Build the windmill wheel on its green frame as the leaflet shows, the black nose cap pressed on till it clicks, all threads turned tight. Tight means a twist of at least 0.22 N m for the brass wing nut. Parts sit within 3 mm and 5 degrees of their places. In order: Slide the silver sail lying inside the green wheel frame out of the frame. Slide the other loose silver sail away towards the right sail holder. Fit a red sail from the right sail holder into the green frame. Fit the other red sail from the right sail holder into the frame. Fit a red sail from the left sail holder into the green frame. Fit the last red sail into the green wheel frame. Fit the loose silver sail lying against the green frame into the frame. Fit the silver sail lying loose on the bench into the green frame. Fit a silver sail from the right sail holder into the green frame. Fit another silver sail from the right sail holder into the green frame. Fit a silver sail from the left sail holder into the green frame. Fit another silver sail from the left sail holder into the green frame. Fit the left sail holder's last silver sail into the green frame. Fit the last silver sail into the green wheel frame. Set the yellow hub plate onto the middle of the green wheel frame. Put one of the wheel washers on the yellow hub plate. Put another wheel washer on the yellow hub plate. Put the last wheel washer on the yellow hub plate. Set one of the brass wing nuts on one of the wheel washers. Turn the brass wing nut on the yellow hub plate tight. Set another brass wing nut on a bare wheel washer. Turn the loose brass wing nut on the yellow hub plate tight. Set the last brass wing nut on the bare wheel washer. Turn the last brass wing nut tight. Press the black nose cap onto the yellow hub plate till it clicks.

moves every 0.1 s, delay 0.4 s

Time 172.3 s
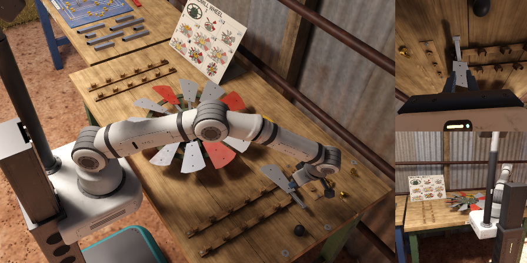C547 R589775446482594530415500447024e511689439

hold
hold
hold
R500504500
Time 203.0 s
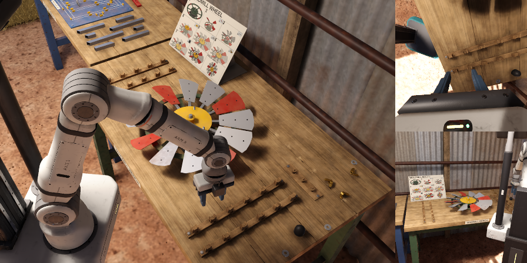C547 R516753418500600500592500538050e443637406

B546492640
B543496629
B537496619
R499499498 B531498606
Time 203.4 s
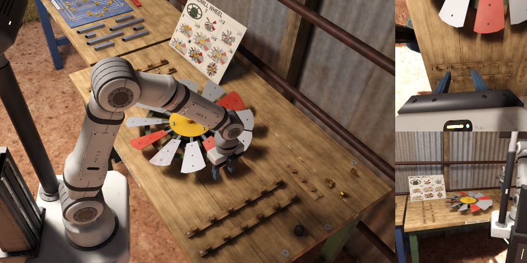C547 R525753445500600500581500558050e456637416

R500499499 B525502581
B517503561
R500499498 B509503541
hold
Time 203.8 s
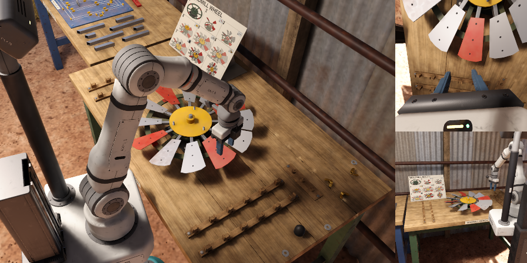C547 R527753472500600500566500575050e466637429

R501500499500501500500
hold
hold
hold
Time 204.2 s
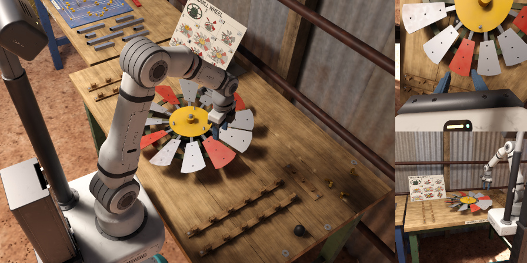C547 R524753487500600500555500584050e469637436

hold
hold
R500500499
hold
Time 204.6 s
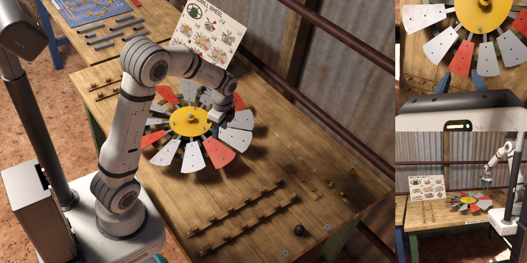C547 R523753488500600500555500584050e469637436

hold
R503501495500500500486 B500500500
R508503487
R515506475
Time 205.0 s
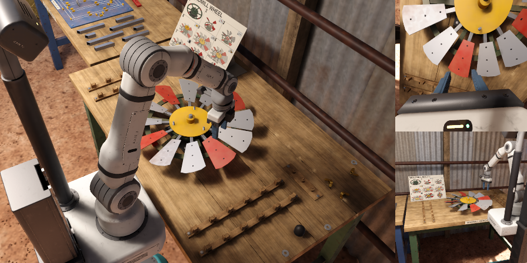C547 R523753487500600500555500584050e469637436

R522508465
R528511454
R532514447500499500500
R534516444
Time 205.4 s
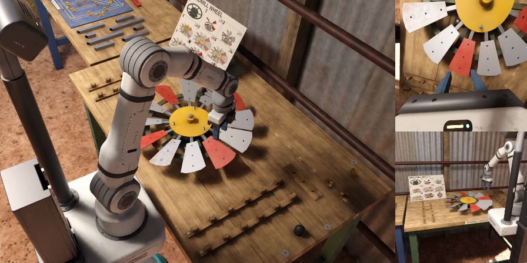C547 R524753485500600500555500584042e470637436

R534517443
R534518443499499500500
R535519443
R535519443
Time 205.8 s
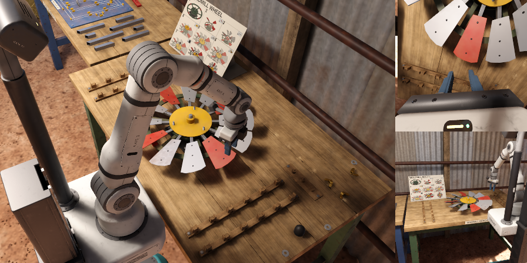C547 R535757468500600501555499584036e475638431

R535519443
R535519443
R535520443500499499500
R535520444
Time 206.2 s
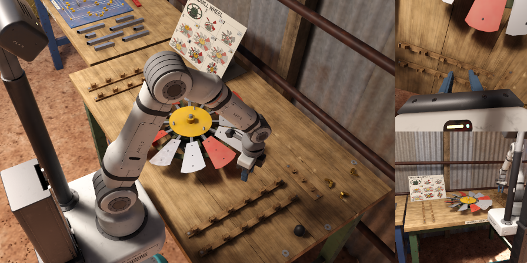C547 R548765445500600501554500584036e485641425

R534521444
R532524448
R529526454499499500500
R522527466
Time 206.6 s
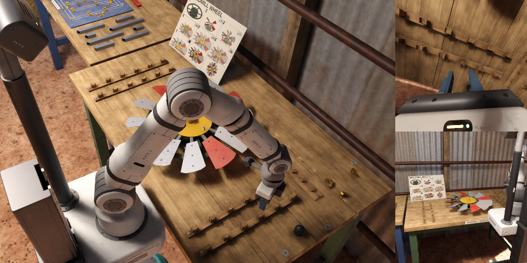C547 R562772422500600501553499585036e497647416

R515525476
R508520488
R504514495
hold
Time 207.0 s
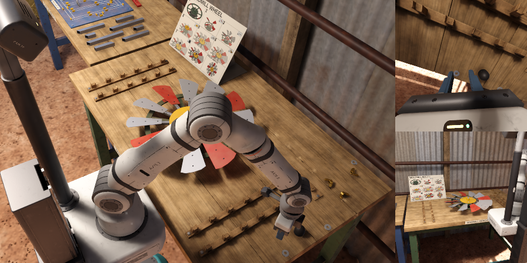C547 R574782401500600501553499585036e509656406

R500502500
hold
hold
hold
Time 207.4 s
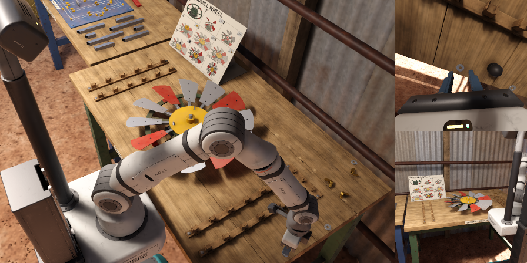C547 R578790394500600501552500585036e516662403

R499503500
R498507499
R498514499
R499518499
R499518500
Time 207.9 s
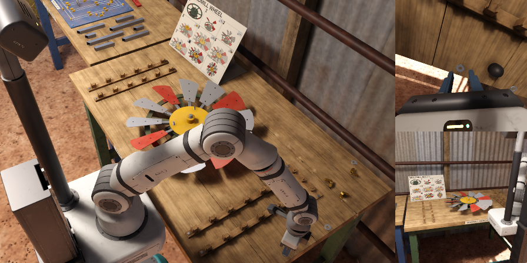C547 R578791394500600500552500585036e516663403

R499514500
R499509500
R500505500
hold
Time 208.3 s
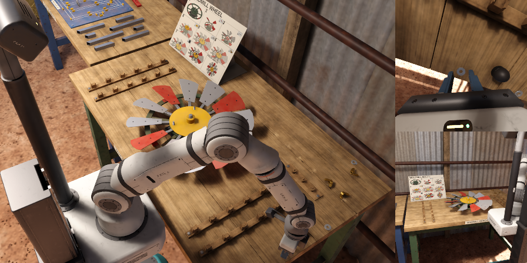C547 R577796394500600500552500585036e518665402

hold
R500502500
R500501500
hold
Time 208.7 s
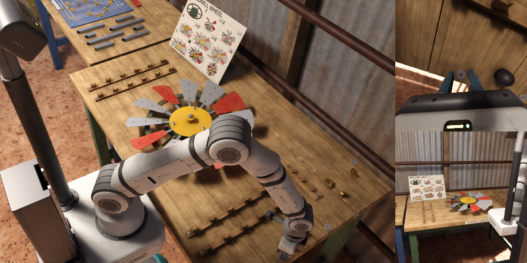C547 R577799394500600500552499585036e520667402

hold
R500501500500500500464
hold
hold
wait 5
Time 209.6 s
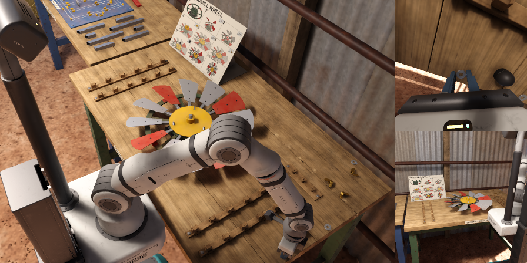C547 R577799394500600500552499585023e520667402

R500497500
R500493501
R498485505
R494479511
R487475522
R481473533
R475474545
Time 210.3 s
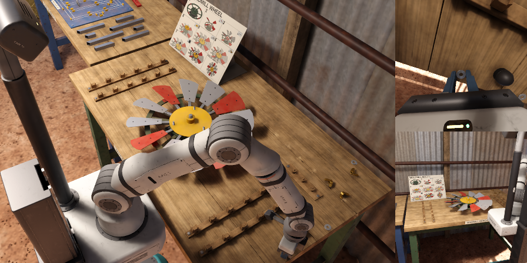C547 R577798394500600500552499585022e519666402

R471476552
R468480556
R467482558500501501500
R467485559
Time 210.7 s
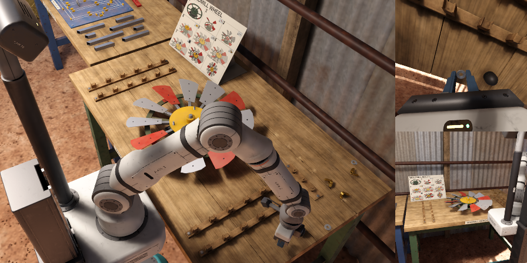C547 R573789402501600500552499585022e513659407

R467486559
R467487559501500500500
R467487559
R466489560
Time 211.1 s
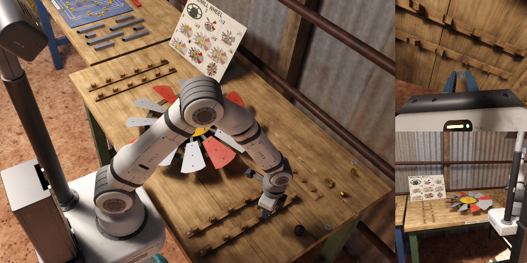C547 R561780424500600500552500585022e502650418

R466490560
R466491560
R467491560
R467492561
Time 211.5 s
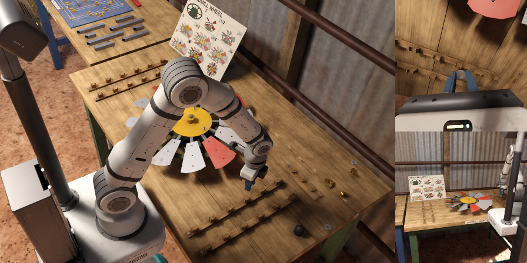C547 R548775448500600500553500585022e491645429

R467493561
R466495561
R467498561
R468502559
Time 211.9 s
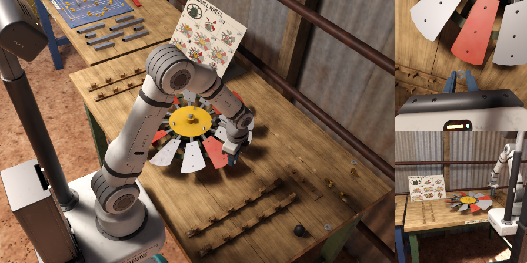C547 R535771472500600500553500585022e483643438

R470506555
R475510545
R482513533
R490513520
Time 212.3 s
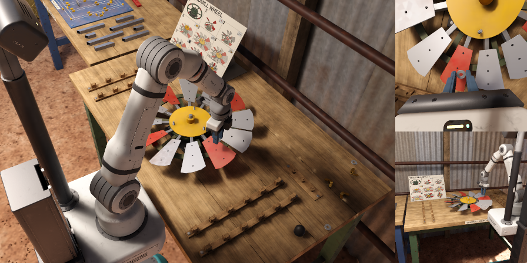C547 R522769496500600500553500585022e477644448

R496510510
R498506503
hold
hold
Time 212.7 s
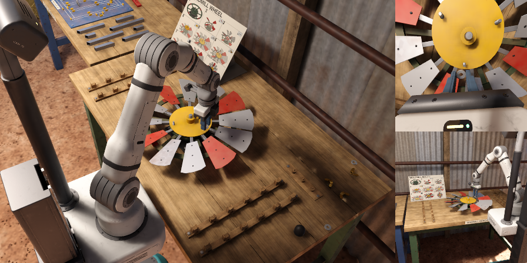C547 R511772515500600500553500585022e474649459

hold
hold
hold
R501500500
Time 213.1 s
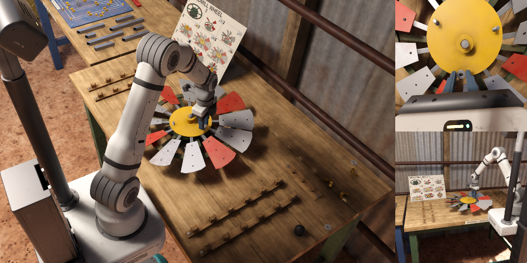C547 R510775517500600500553500585022e475651462

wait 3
R500501500
R500503500
R501505500
R500506500
R500506500
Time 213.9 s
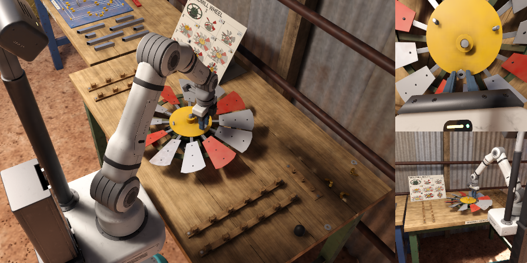C547 R511775517500600500553500585022e475651462

R500507499
R500507499
R500507499
hold
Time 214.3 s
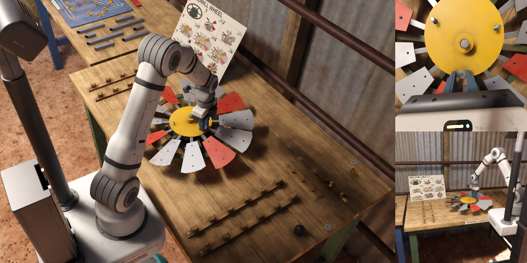C547 R511778518500600500553500585022e476652463

hold
hold
R500501500500500501514
hold
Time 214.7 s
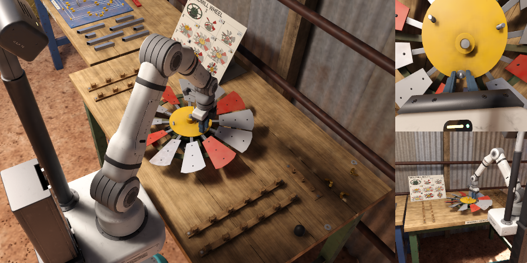C547 R511780517500600501553500585022e476653464

R500501500500500500500
hold
hold
hold
hold
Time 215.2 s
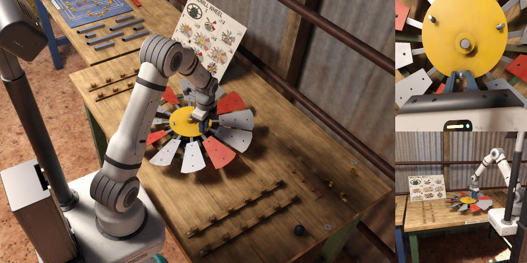C547 R511780517499600501553500585024e477653464

hold
R500496500
R501491499
R505483495
R512479490500502500500
R523480480500503500500
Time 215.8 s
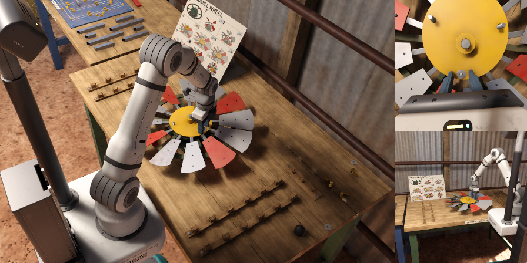C547 R511780517499600501553500585036e476653464

R534486470500505500500
R544494461500506500500
R550500455500507500500
R553503453499507500500
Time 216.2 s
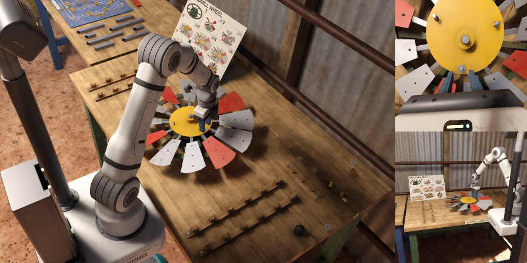C547 R513775516499600501554500584036e476650461

R554504452499507500500
R554504453499507499500
R554505452500508499500
R554505453500508499500
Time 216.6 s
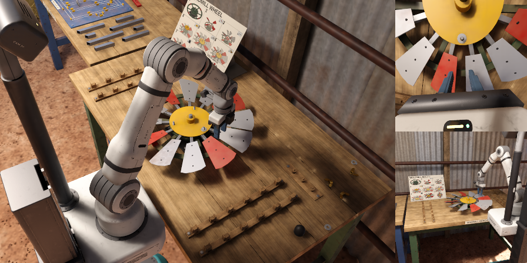C547 R529771501499600501560500580036e482648452

R553506452500507500500
R553507452499507500500
R554507452499507499500
R554507453499507499500
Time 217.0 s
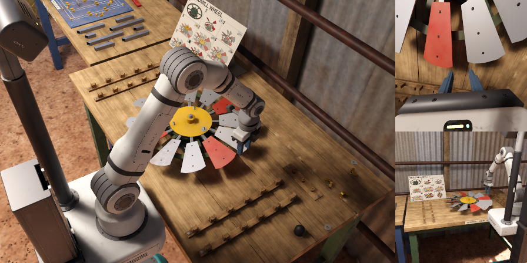C547 R550773482499600501568500573036e493650444

R554506453500507499500
R553507453500508500500
R553507453500508499500
R553508453499507499500
